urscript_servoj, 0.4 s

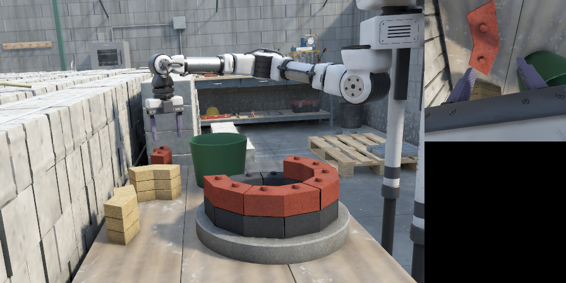R joints 42 99 -89 78 -80 93 94, 833 -27 146, -1 0 -100, -84 -54 1, 72. Torso joints 607. Base. Camera 455 1151 389, 19 -96 -22, -98 -18 -5
servoj([0.7383, 1.7334, -1.5531, 1.3673, -1.4032, 1.6299, 1.6390])
rq_move(88)
set_torso([0.607])
set_base([0.000, 0.000, 0.0000])

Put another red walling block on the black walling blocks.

servoj([0.7060, 1.6981, -1.5920, 1.1806, -1.4385, 1.6021, 1.5598])
